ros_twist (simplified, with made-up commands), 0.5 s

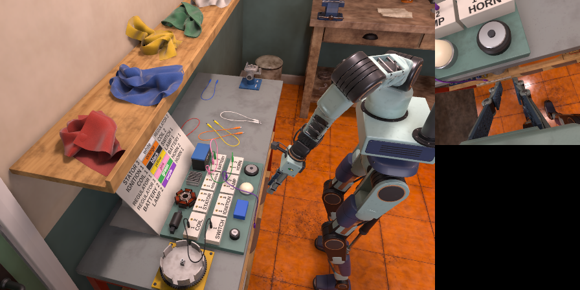R 371 163 763, 39 5 -92, 1 -100 -5, 30. Base. Camera 333 1026 1721, 21 -72 -66, -97 -25 -3

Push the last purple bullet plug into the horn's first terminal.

twist: {linear: {x: 0.005, y: -0.015, z: -0.074}, angular: {x: -0.09, y: -0.14, z: -0.03}}
gripper: {position: 0.030}
cmd_vel: {linear: {x: 0.000, y: 0.000}, angular: {z: 0.000}}
